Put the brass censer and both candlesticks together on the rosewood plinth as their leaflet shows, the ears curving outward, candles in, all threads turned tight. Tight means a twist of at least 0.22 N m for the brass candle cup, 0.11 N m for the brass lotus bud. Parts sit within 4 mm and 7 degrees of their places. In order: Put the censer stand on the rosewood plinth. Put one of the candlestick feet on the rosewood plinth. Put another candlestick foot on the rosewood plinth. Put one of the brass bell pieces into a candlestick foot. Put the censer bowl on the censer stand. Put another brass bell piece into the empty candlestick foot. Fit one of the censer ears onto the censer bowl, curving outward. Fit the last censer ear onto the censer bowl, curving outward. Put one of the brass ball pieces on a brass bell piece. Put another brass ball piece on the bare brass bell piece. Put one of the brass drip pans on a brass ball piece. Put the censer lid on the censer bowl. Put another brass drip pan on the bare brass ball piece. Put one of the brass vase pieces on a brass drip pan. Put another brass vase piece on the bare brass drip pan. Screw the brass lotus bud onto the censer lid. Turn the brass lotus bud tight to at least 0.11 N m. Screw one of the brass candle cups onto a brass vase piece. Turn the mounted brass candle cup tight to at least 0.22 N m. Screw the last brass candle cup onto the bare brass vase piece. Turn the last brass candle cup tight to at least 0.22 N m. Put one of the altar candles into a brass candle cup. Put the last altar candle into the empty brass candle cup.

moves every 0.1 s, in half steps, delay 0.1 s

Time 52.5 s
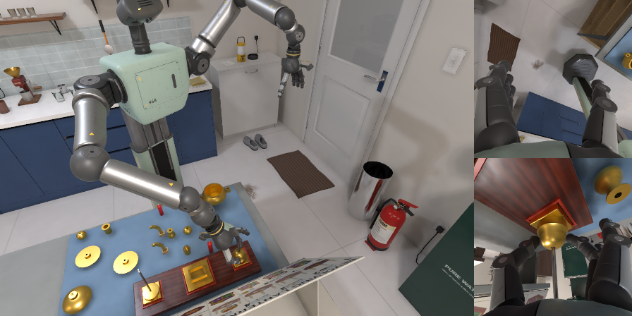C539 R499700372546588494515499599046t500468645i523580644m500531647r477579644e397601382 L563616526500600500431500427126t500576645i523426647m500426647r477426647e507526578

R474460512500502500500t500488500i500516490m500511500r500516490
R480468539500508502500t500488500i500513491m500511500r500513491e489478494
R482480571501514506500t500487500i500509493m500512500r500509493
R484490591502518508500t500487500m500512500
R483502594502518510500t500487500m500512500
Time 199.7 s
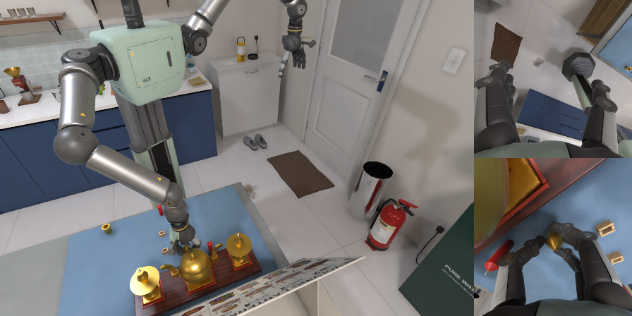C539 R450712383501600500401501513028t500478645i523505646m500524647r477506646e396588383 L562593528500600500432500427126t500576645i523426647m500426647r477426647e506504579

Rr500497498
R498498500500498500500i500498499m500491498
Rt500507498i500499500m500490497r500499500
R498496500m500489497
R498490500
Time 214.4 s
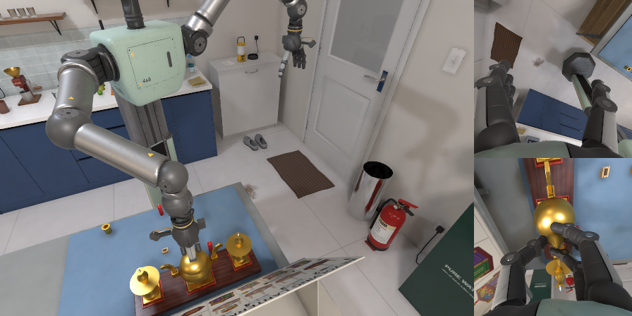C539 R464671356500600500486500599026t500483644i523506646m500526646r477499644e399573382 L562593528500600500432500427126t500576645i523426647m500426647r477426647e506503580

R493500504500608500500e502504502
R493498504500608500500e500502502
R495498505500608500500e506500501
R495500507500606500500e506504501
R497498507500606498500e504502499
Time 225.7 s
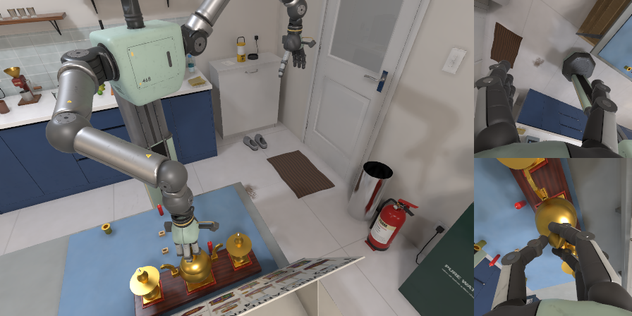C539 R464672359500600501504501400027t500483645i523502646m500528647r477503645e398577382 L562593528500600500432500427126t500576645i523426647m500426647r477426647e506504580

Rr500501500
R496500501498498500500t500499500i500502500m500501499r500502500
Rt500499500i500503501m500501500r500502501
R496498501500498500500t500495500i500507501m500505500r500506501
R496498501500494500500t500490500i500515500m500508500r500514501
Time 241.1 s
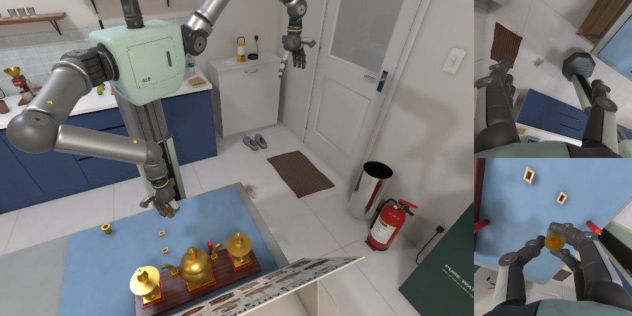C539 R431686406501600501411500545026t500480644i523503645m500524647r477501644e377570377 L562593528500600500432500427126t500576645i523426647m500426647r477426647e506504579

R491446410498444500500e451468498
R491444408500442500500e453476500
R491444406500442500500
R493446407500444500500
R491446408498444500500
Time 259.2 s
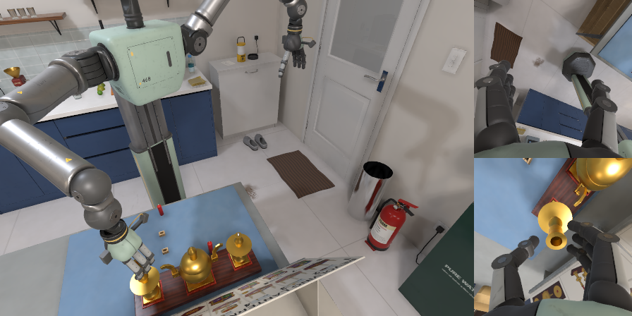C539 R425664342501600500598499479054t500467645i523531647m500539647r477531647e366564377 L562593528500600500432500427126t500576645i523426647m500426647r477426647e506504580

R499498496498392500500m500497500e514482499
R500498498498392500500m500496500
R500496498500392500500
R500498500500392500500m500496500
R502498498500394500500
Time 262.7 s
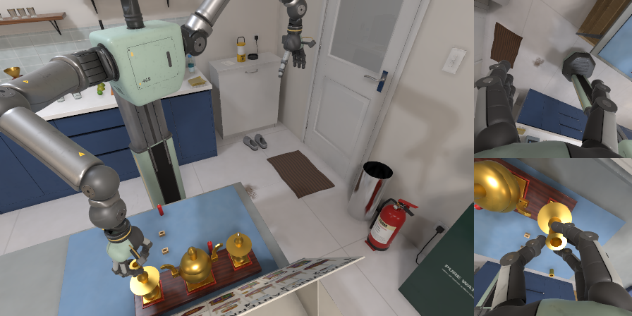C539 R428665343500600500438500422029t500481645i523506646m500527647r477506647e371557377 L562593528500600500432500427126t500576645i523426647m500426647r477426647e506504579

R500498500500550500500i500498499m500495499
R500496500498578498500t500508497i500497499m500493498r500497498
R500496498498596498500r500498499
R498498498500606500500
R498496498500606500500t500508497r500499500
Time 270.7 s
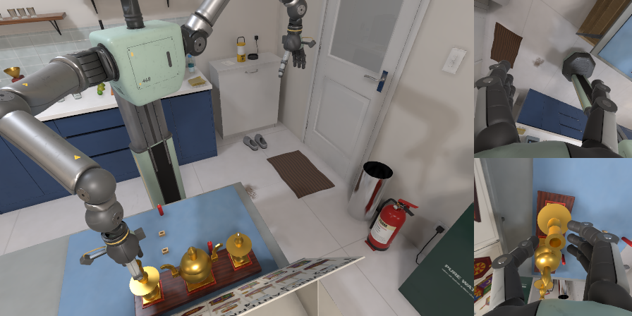C539 R427665341501600500443500582047t500467645i523531647m500532647r477531647e370559377 L562593528500600500432500427126t500576645i523426647m500426647r477426647e506504579

R503500504498454500500t500504500i500496500m500496500r500496500
R505500505498408500500t500505500i500495500m500494500r500495500e510506500
R503500505500392502500t500505500i500494500r500495500
R499500506500392502500t500505500i500494500m500494500r500495500e506508499
R501496506500392500500t500505500i500495500m500494500r500495500
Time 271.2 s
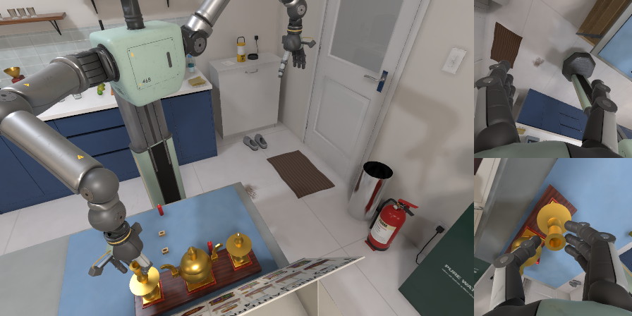C539 R428665342500600500402500522037t500472645i523525647m500527647r477526647e371559377 L562593528500600500432500427126t500576645i523426647m500426647r477426647e506504579

R497500505500394500500t500505500i500495500m500498499r500495500e502502500
R499498506500394500500t500505500i500494500r500495500
R499498506500394500500t500505500i500494500m500500499r500495500
R499496504500406500500t500505500i500494500r500495500
R497498505500424500500t500505500i500494500r500495500
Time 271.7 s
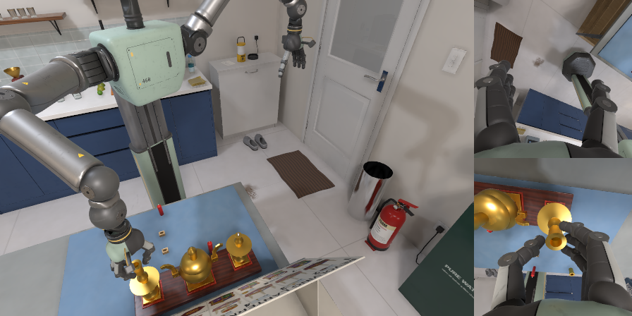C539 R428665343500600500420500439031t500478645i523518647m500527647r477519647e370558377 L562593528500600500432500427126t500576645i523426647m500426647r477426647e506504579

R496498503500454500500t500505500i500494500m500499500r500495500
R496498503t500501500i500494500r500495500
R496498503500502500500i500494500m500499500r500495500
Rt500499500i500494500r500495500
Ri500494500r500495500
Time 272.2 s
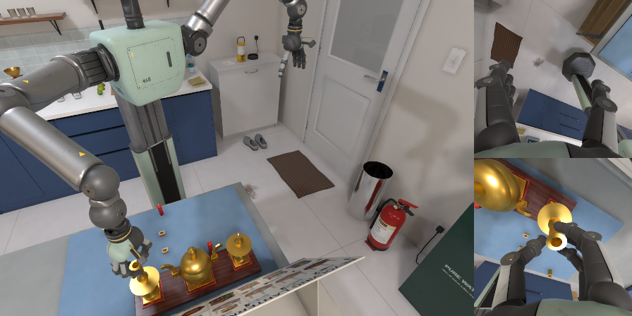C539 R428665343500600499439500421030t500481645i523509647m500528647r477512647e371557377 L562593528500600500432500427126t500576645i523426647m500426647r477426647e506504579

R498498500500502500500r500495500
R498498502500504500500r500495500
R498498502t500503499i500498499m500498499r500499499
R498498502500502500500t500507498i500497499m500496499r500498499
R498498502500506500500t500511496i500495497m500494498r500497498
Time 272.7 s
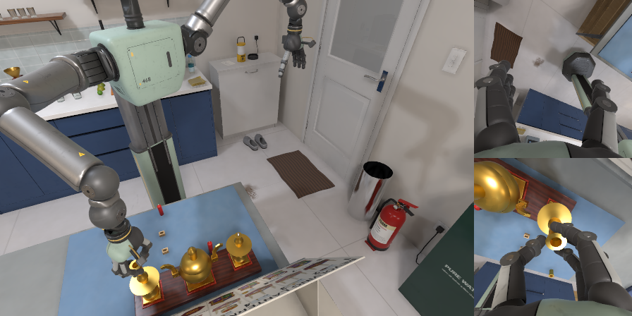C539 R427665343500600500438500422028t500481645i523504647m500527647r477507646e371557377 L562593528500600500432500427126t500576645i523426647m500426647r477426647e506504579

R498498502500526500500t500511496m500493499r500496498
R498498500500550500500t500511496i500496498m500492498r500496498
R500498498500578500500
R500498498500598498500m500491498
R498496498500604498500r500499500
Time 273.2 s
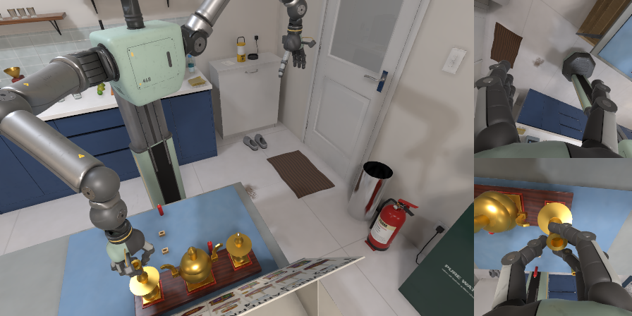C539 R428665342500600500406500466026t500484644i523502645m500527647r477504645e370560377 L562593528500600500432500427126t500576645i523426647m500426647r477426647e506504580

R498496498500606500500
R498498498500608500500t500508497i500499500r500500501e506510499
R496498499500608500500
R496496499500610500500
R494498499500608500500t500509497r500499499e502514498
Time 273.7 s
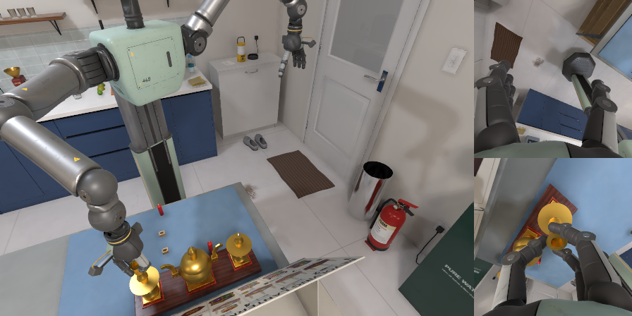C539 R428665341500600500421500561026t500483644i523502646m500527647r477505646e369564377 L562593528500600500432500427126t500576645i523426647m500426647r477426647e506504580

R494498501500608500500
R494498501500608500500
R494496501500608500500
R495498503500608500500
R495498505500608500500e500510500
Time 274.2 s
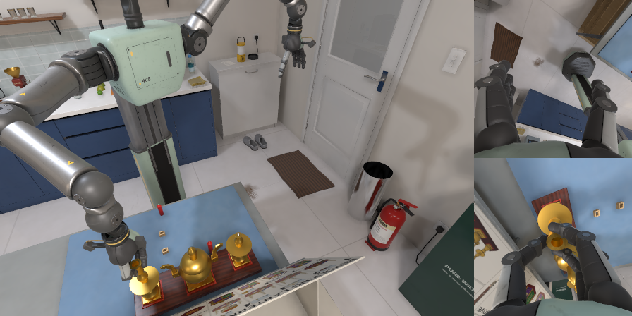C539 R426665341500600500509500600026t500484645i523502646m500527647r477504645e367568377 L562593528500600500432500427126t500576645i523426647m500426647r477426647e506504580

R497496505500606500500e502498502
R497496505500608500500
R497498507500608500500e502506500
R497498507500606500500e502494502
R497496507500606500500
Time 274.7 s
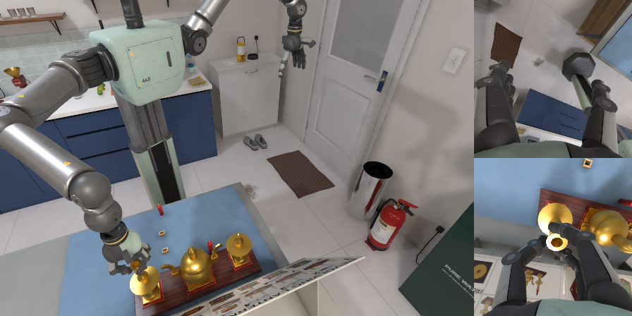C539 R425665341500600500589499546026t500484645i523502646m500527647r477504645e366568377 L562593528500600500432500427126t500576645i523426647m500426647r477426647e506504580

R500496508500606500500e504504499
R500498508500608500500e502502502
R500496508500608500500e506494499
R499496506500608500500t500509496m500490497r500500501e506500499
R501496506500606500500e508502498
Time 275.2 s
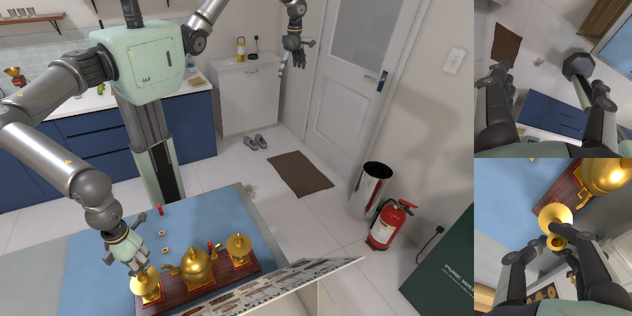C539 R426665343500600500591500459026t500484645i523502646m500527647r477504645e365568377 L562593528500600500432500427126t500576645i523426647m500426647r477426647e506504580

R503496505500608500500e508496500
R503496505498610500500
R503496504498604500500
R503496504500594500500
R502496502500578500500e510504500
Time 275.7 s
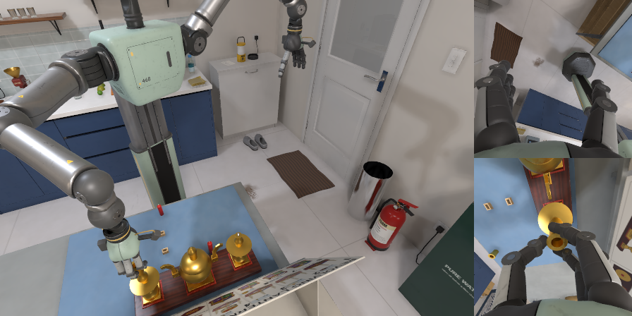C539 R427665343500600500509500400026t500484644i523502646m500528646r477505646e365570377 L562593528500600500432500427126t500576645i523426647m500426647r477426647e506504580

R500496502500546500500
R498496502500516500500
R498496502
hold
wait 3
R498494502
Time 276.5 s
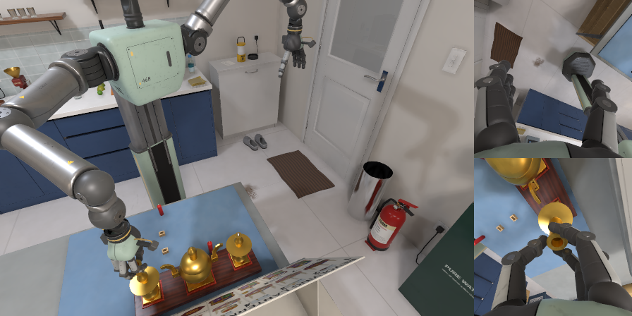C539 R427665343500600500489500401026t500484644i523502646m500528646r477505646e366569377 L562593528500600500432500427126t500576645i523426647m500426647r477426647e506504580

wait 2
Rt500505498i500499500m500495499
Rt500501500i500500501m500500501
R498494502500498500500t500499500i500501500m500501500r500501500
hold
R498496502500498500500t500499499i500501499m500501499r500502500
R498496502500496498500i500502500r500502500
Rt500495500i500506500m500505500r500507500
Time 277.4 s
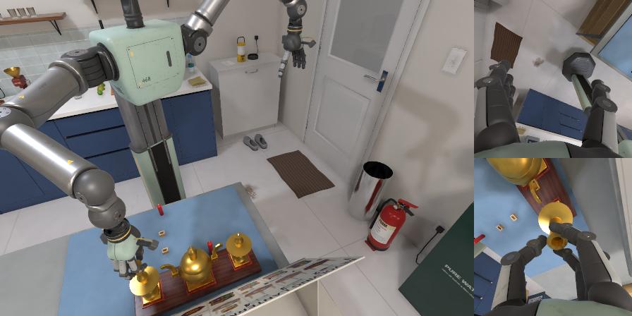C539 R427665343500600501490501400031t500482645i523503646m500530647r477506646e366569377 L562593528500600500432500427126t500576645i523426647m500426647r477426647e506504580

R498498500500494500500t500491500i500515500m500509500r500515500
R496498501498474500500t500488500i500524499m500511500r500522499
R496498501498450500500t500487500i500531498m500511500r500527498
R494498499500426500500t500492500i500518500m500506500r500515500
R494498499500406500500i500507501m500502500r500505501
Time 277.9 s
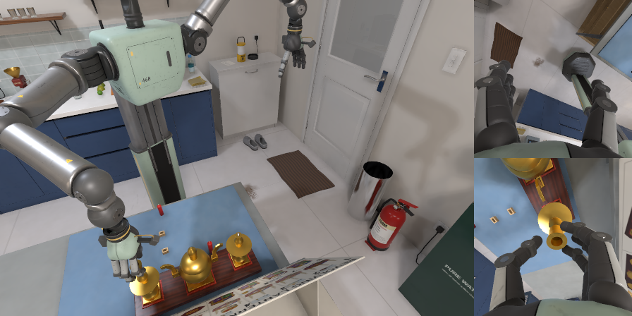C539 R427665343501600500518500402055t500470645i523530645m500542647r477530645e365568377 L562593528500600500432500427126t500576645i523426647m500426647r477426647e506504580

R494498499500394500500i500499502m500499500e508484498
R494498499500394500500i500497501m500498500
R495498497500394500500m500497500
R495500497500394500500i500499500m500497500
R497498496500392500500m500497500e512488498
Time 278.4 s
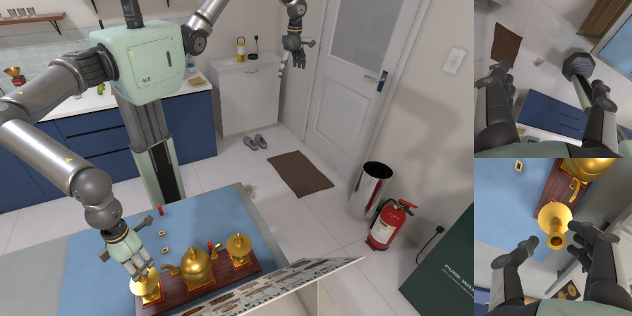C539 R426665342501600500591499458056t500467645i523531647m500541647r477531646e366565377 L562593528500600500432500427126t500576645i523426647m500426647r477426647e506504580

R498498498500392500500m500497500
R500498498498394500500m500497500e514480499
R500498498500392500500m500497500
R500496498500396500500m500497500
R500498498500394500500m500497500
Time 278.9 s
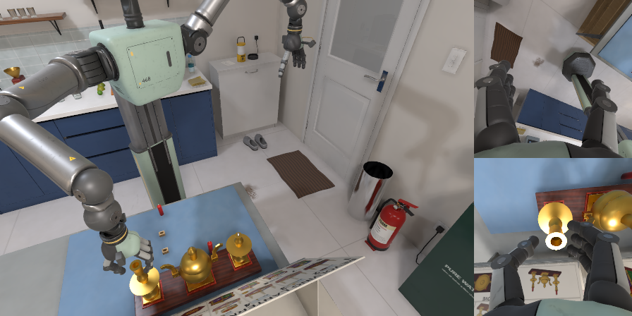C539 R425665341501600500584499554052t500467645i523531647m500537647r477531646e368561377 L562593528500600500432500427126t500576645i523426647m500426647r477426647e506504580

R500498498498392500500m500496500
R502498500500394500500
R502500502500394500500m500496500e512502500
R502498502498396500500
R500498502498394500500e508504500
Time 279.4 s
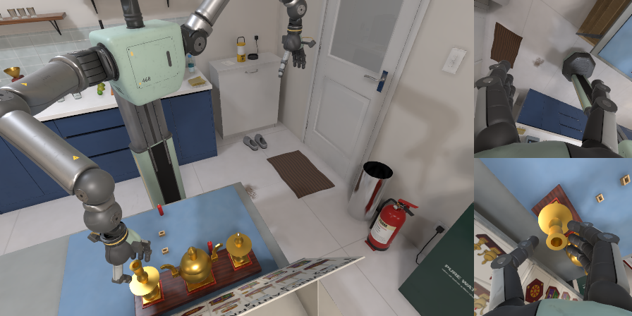C539 R426665340501600500501500600048t500467645i523531647m500532647r477531646e369559377 L562593528500600500432500427126t500576645i523426647m500426647r477426647e507504580

R500498502500400500500e504508499
R498498502500436500500
R498498502500476500500
hold
hold
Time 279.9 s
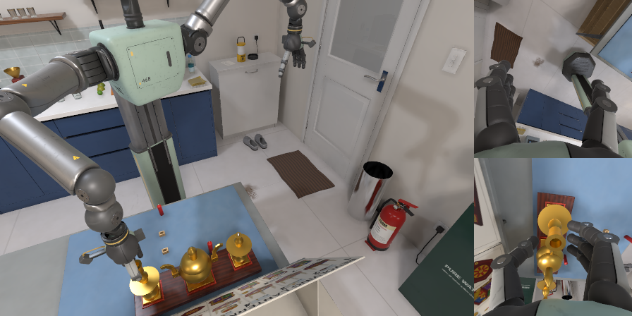C539 R427665341501600500446501584047t500467645i523531647m500531647r477531646e369560377 L562593528500600500432500427126t500576645i523426647m500426647r477426647e506504580

hold
hold
hold
R498500502
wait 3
R503500504500456500500t500503500i500496500m500496500r500497500
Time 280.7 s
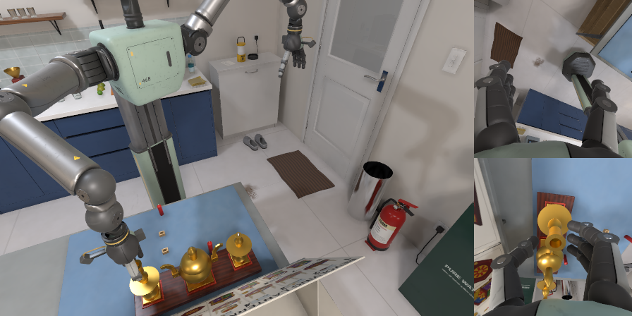C539 R427665341501600500446501584047t500467645i523531647m500531647r477531646e370560377 L562593528500600500432500427126t500576645i523426647m500426647r477426647e506504580

R505500505500412500500t500504500i500495500m500495500r500495500e512502500
R503500505500394500500t500504500i500495500m500495500
R501500506500392500500t500504500i500495500m500495500r500495500e504508499
R499498506500392500500t500504500i500495500m500495500r500495500
R497498507500392500500t500504500i500495500m500499499r500495500e502504500
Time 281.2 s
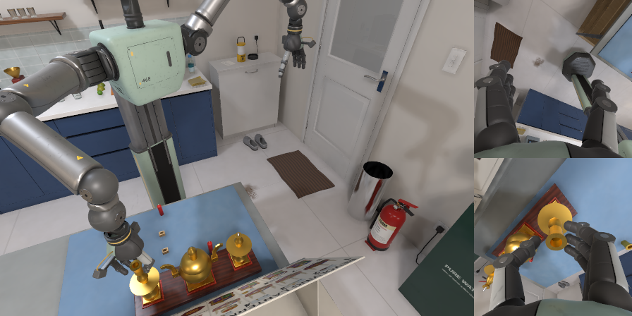C539 R428665342501600500402501518038t500471645i523525647m500527647r477526646e370560377 L562593528500600500432500427126t500576645i523426647m500426647r477426647e506504580

R499496506500396500500t500504500i500495500r500495500
R497498507500398500500t500504500i500495500r500495500
R499496504500406500500t500504500i500495500r500495500
R498496502500422500500t500504500i500495500m500500501r500495500
R498498502500456500500t500504500i500495500r500495500
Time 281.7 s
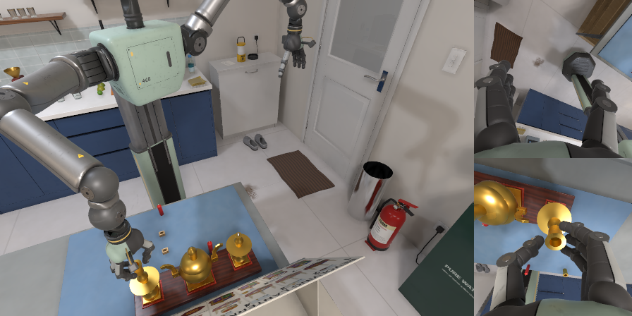C539 R427665342500600500426500432033t500477645i523518647m500527646r477518646e370558377 L562593528500600500432500427126t500576645i523426647m500426647r477426647e506504579

Rt500504500i500495500r500495500
R496498503500502500500t500504500i500495500m500500499r500495500
Rt500504500i500495500m500500499r500495500
R498498502t500499500i500495500r500495500
R499498504500502500500i500495500r500495500
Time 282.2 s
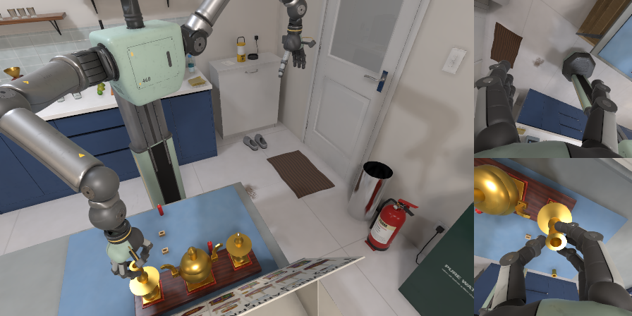C539 R428665343500600500434500425029t500481645i523511647m500528647r477511647e371557377 L562593528500600500432500427126t500576645i523426647m500426647r477426647e506504580

R501498504500504500500i500495500r500495500
R501498504i500495500r500495500
R501498506500502498500t500506499i500497499m500497500r500498499
R501498506500502498500t500518493i500492496m500490498r500493496
R501498506500502500500t500528487i500487493m500483496r500488493
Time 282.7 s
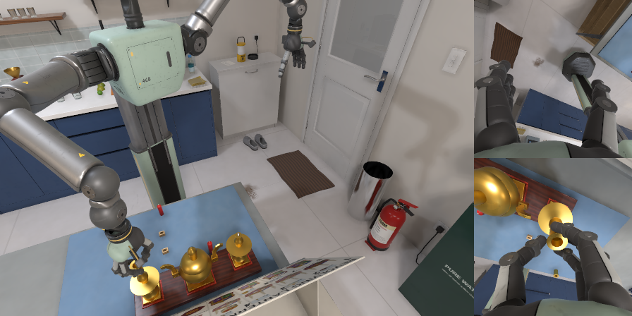C539 R428665343501600500433501426029t500482644i523505647m500528647r477506646e371557377 L562593528500600500432500427126t500576645i523426647m500426647r477426647e506504579

R501498506500502500500t500527485i500487492m500481494r500487493
R501496504500502500500t500525486i500489494m500477493r500490495
R501496504500508500500i500496499m500473492r500496499
R502496502500526500500i500502503m500470491r500501502
R502496498500550500500t500522487m500469490r500503503
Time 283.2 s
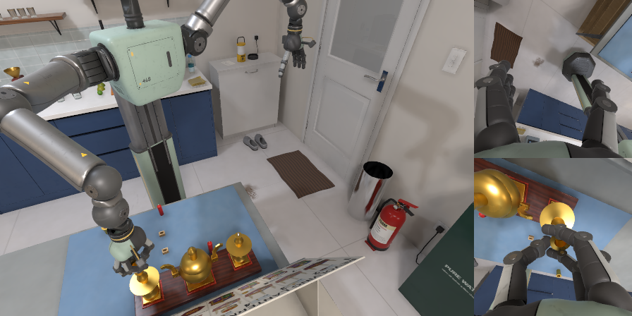C539 R429665344500600500426500433025t500490642i523493641m500532647r477494641e371558377 L562593528500600500432500427126t500576645i523426647m500426647r477426647e506504580

R501496496500576498500t500523487r500502502
R501496494500596498500
R500496492500604498500
R498496492500606500500t500523486i500502502m500467489r500500501e508516498
R496496493500606500500e510508500
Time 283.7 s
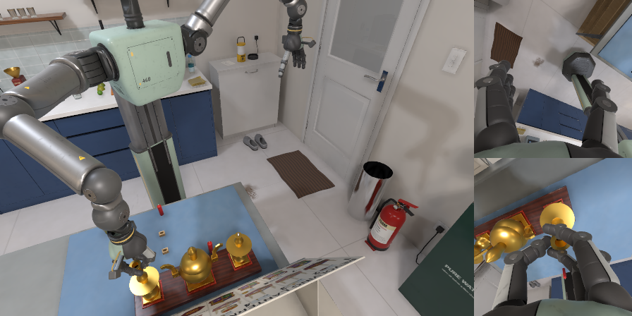C539 R429665341500600500401500513024t500490642i523494642m500532647r477495642e371562377 L562593528500600500432500427126t500576645i523426647m500426647r477426647e506504580

R496496493500604498500e506504499
R492496493500608498500
R491496496500608498500
R489496498500606498500
R489496498500604500500i500503502r500501501
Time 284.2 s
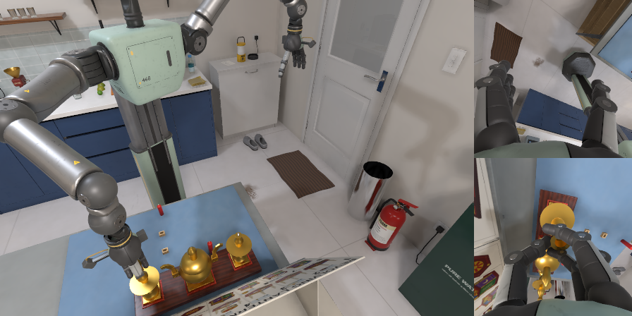C539 R428665339500600500447500585024t500490642i523494642m500532647r477495642e371565377 L562593528500600500432500427126t500576645i523426647m500426647r477426647e507504580

R488496500500606500500
R488496502498604500500m500466488
R489496504498606500500e490510502
R489496506498606498500e491496498
R491496508498606498500e492498500
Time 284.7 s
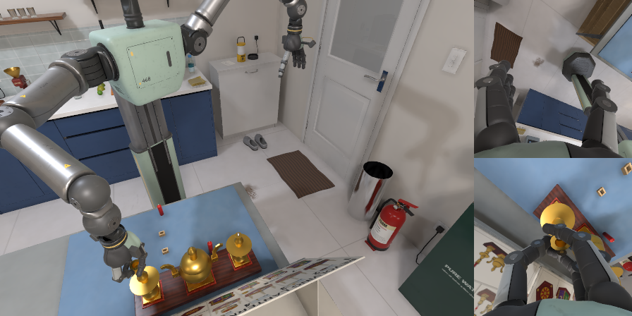C539 R425665339501600500551499586024t500490642i523494642m500532647r477495643e366568377 L562593528500600500432500427126t500576645i523426647m500426647r477426647e506504580

R492496510500604500500e498504498
R492496512500606500500e498498498
R494496511498608500500t500524485i500504502m500465487r500502501e496498501
R497494513498604500500e500502498
R499494513500608500500e502502500
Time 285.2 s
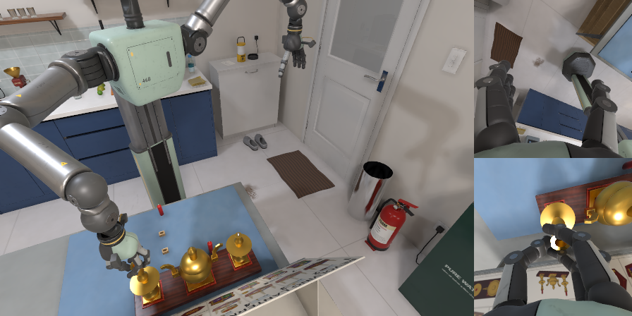C539 R424665341501600500599499515024t500490642i523493642m500532647r477495643e364568377 L562593528500600500432500427126t500576645i523426647m500426647r477426647e506504580

R500494512500606500500i500505503e506494499
R502494512500604500500e509498496
R504494509500592502500e512504500
R504494507500580502500t500523486i500507504r500499500e512504500
R501494506500546500500e508498498
